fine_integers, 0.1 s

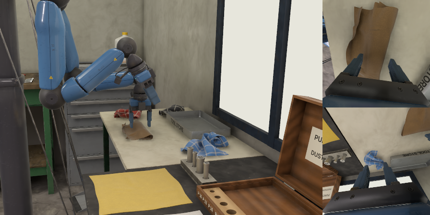R 428 -240 1014, 47 0 -88, 0 100 0, 40. L 438 43 834, 0 0 -100, 100 -3 0, 74. Base. Camera 80 -1522 1289, 27 93 -23, 96 -28 1
42809,-23961,101355,-30,26519,17,3997,43766,4342,83416,-22481,-21920,-30,7384,0,0,0

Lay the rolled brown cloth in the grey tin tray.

42823,-23965,101358,-31,26523,17,3997,43777,4341,82188,-22493,-21932,-35,7384,0,0,0
